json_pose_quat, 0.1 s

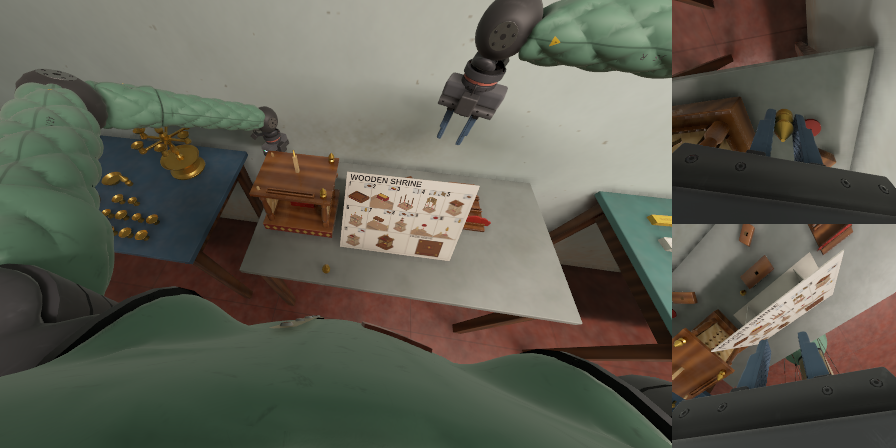R 636 -191 1231, 0 0 -100, -38 -92 0, 36. L 837 367 865, -4 -11 -99, 93 -38 0, 22. Base. Head 9 59. Camera 134 12 1589, 51 8 -86, 16 -99 0
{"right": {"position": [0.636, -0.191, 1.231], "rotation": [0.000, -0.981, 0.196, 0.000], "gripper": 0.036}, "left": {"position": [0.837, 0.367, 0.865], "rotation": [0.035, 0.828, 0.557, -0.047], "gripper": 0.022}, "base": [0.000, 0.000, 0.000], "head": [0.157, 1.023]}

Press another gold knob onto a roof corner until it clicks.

{"right": {"position": [0.636, -0.192, 1.230]}, "left": {"position": [0.837, 0.367, 0.917], "rotation": [0.033, 0.828, 0.557, -0.050], "gripper": 0.000}}
